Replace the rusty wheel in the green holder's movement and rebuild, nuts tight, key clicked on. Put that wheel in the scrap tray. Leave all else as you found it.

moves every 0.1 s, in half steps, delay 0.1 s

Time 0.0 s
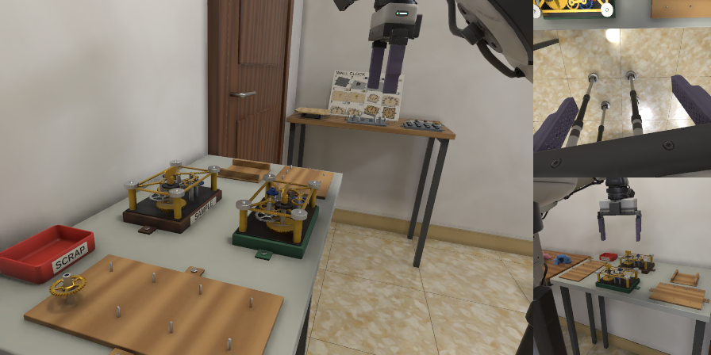C518 R548508406500600500507500600110e546482323

hold
B504503495
B515509483
B529516468
B541522457
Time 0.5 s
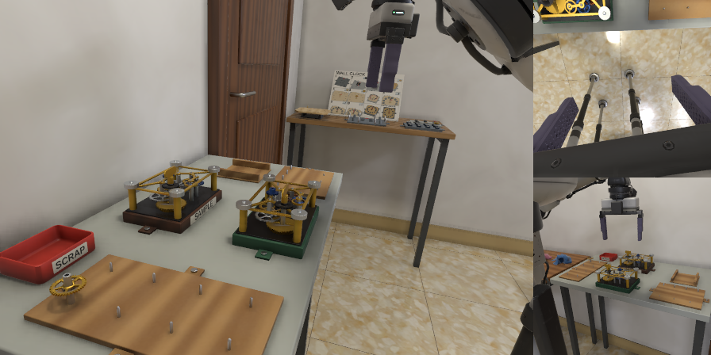C518 R547508409500600500510500599110e542482324

B547525451
B546525451
B538521458
B526514471
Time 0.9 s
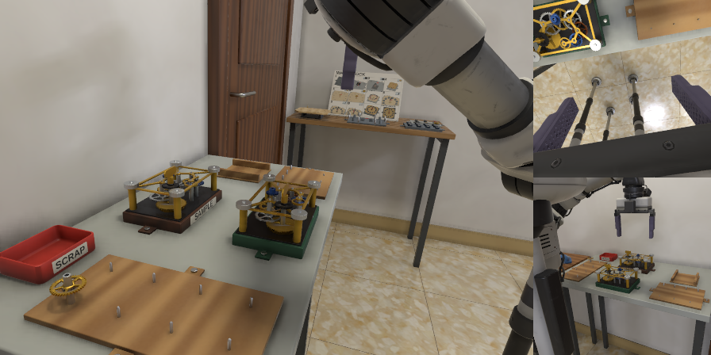C518 R535508418500600500524500597110e520482335

B512506487
hold
hold
hold
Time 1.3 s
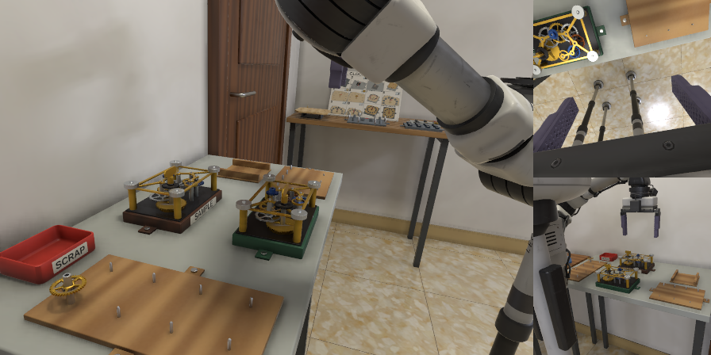C518 R532508421500600500528500596110e512482340

hold
hold
hold
R491506487500490500500
R477514470500474500500
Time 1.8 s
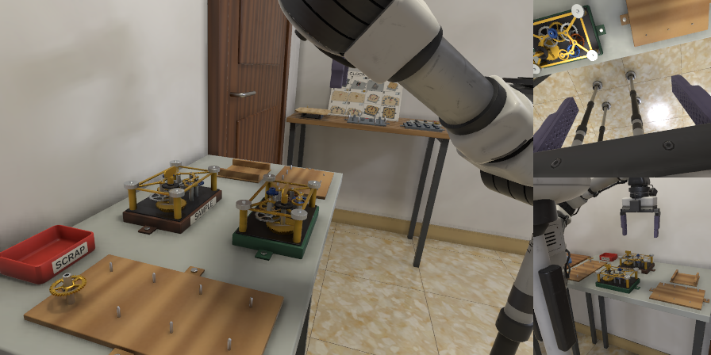C518 R533508421500600500528500596110e512482340

R464524450500448500500
R452532436500422500500
R449536428500406500500e550492406
R449538428500396500500e554492412
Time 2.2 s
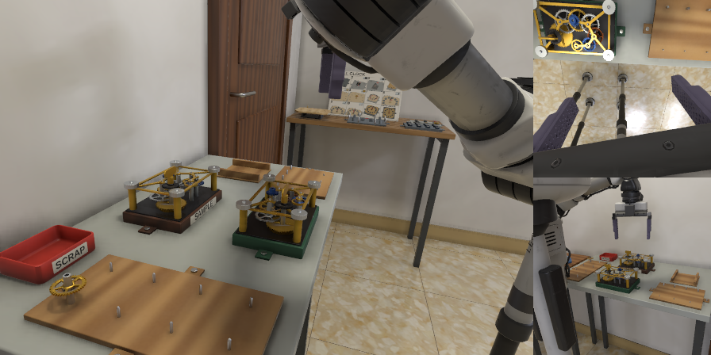C518 R525513411500600500491500600110e516483327

R449540428500392500500e540512424
R447542429500394500500e541514431
R448544431500406500500e545508438
R455544437498422501500e527528448
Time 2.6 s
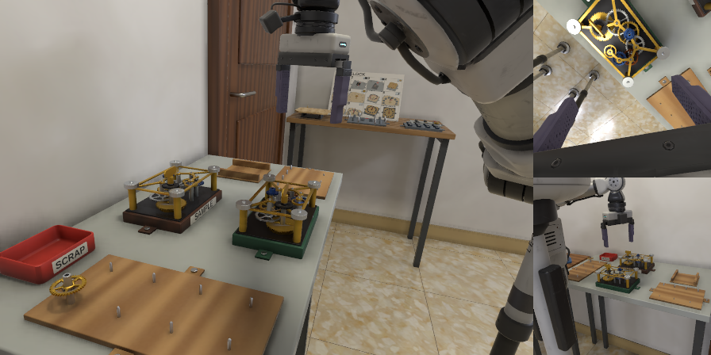C518 R514522396501600500423500564110e526484309

R467540455498450501500e507540464
R479532473500478500500
R491516487
hold
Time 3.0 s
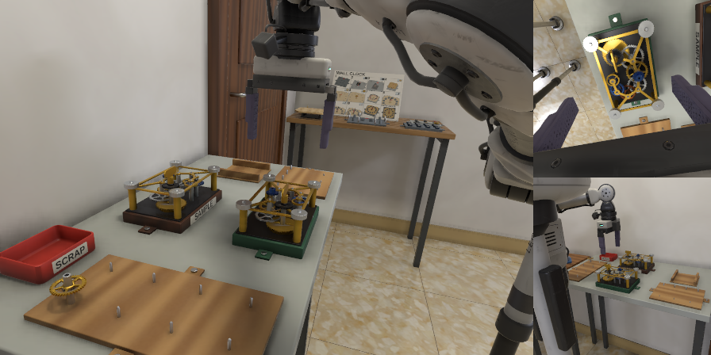C518 R507530386500600500404500529110e530490301

hold
hold
hold
hold
R503510493500500500460
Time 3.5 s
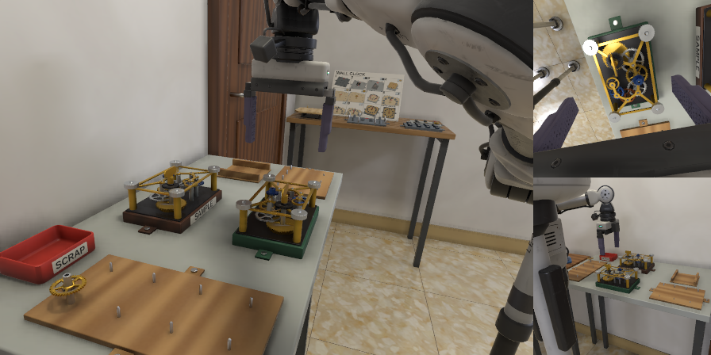C518 R506531385500600500404500529110e530490300

R504524485500500500460
R505542479500500500460
R505554479500500500460
R504560488500500500460
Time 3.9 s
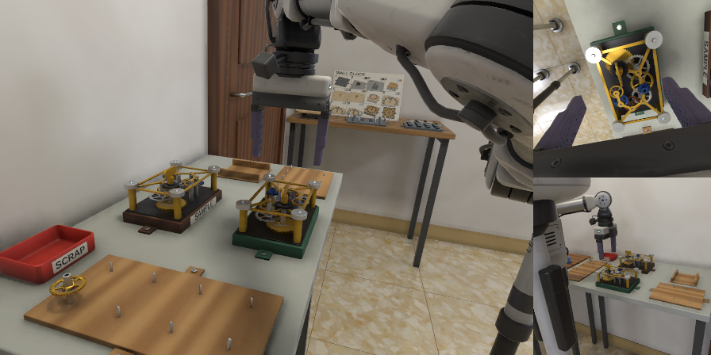C518 R507537382500600500404500529083e531493298

R501558494500500500460
R500546500500500500460
R500532500500500500465
R500516500
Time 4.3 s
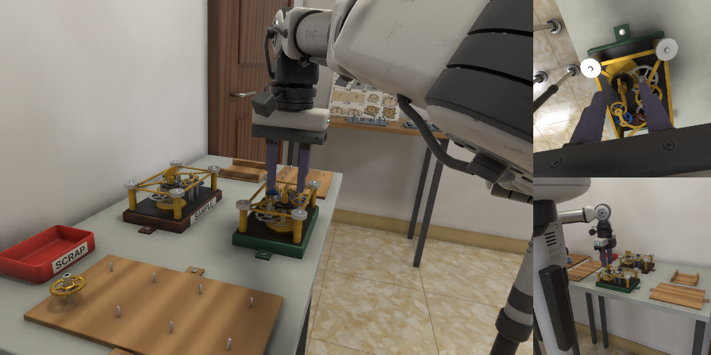C518 R508548381500600500404500529031e531499295

R500504500
hold
R500500500500500500482
R500500500
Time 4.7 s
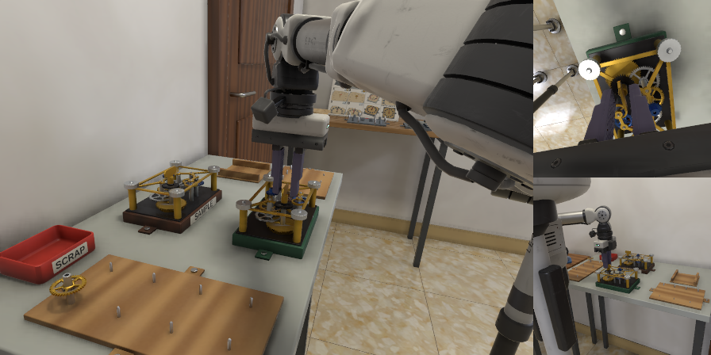C518 R508549381500600500404500529011e531500295

hold
hold
hold
hold
R500496500
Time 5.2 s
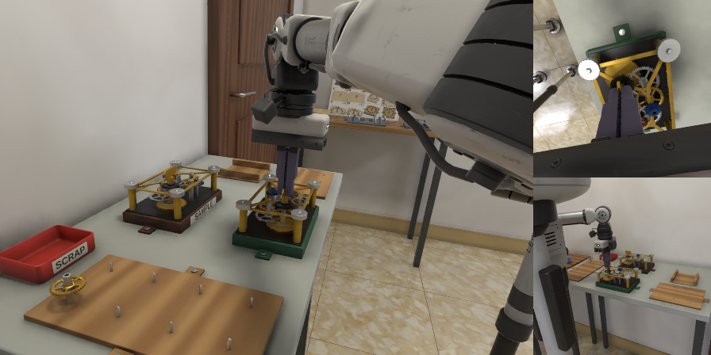C518 R508550381500600500404500529002e531500295

R500492500
R500486500
R500484500
R500476500
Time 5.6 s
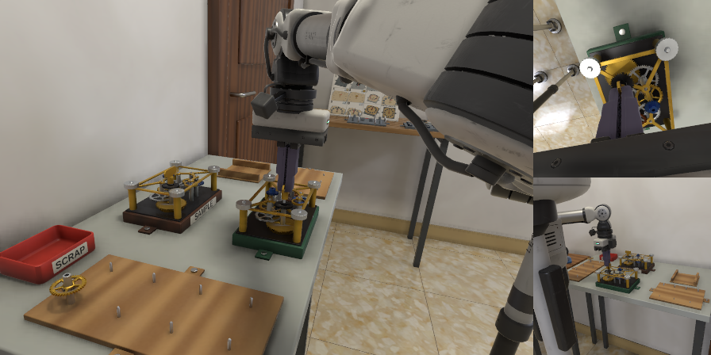C518 R508547381500600500404500529002e531499295

R502470503
R509472523
R518482548
R529494575
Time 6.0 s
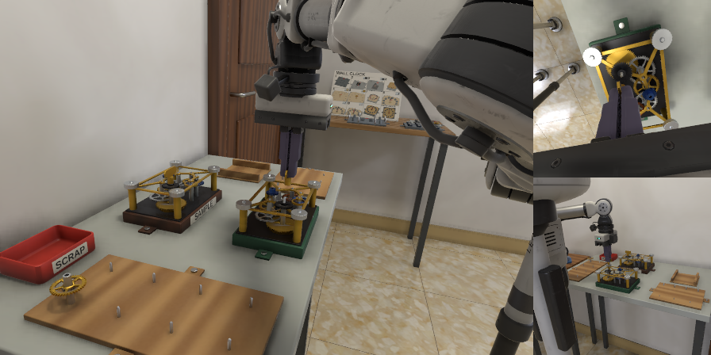C518 R509542384500600500404500529002e531496297

R537504593e441486574
R541512603e430502589
R541518603e437498596
R541522603503498501500e440508601
